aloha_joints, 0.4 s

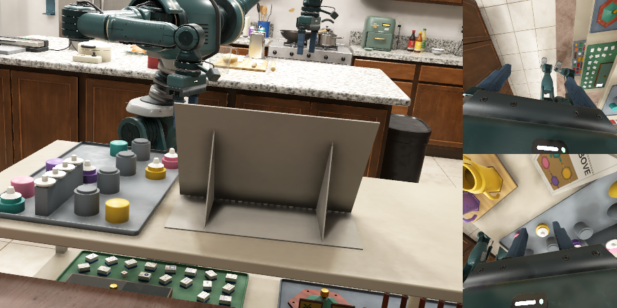R joints 82 92 -83 106 -90 89 14, 353 -486 172, 0 0 -100, 1 -100 0, 51. L joints -22 127 34 117 123 -80 42, 372 282 310, 0 0 -100, 0 -100 0, 110. Torso joints 449. Base. Camera 1040 -1583 494, -43 85 -29, 88 47 8
[-0.391, 2.218, 0.588, 2.044, 2.149, -1.396, 0.736, 1.00, 1.433, 1.608, -1.451, 1.857, -1.572, 1.558, 0.238, 0.46, 0.449, 0.000, 0.000, 0.000]

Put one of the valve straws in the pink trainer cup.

[-0.390, 2.217, 0.587, 2.044, 2.149, -1.397, 0.736, 1.00, 1.481, 1.838, -1.537, 1.838, -1.568, 1.517, 0.231, 0.40, 0.449, 0.000, 0.000, 0.000]
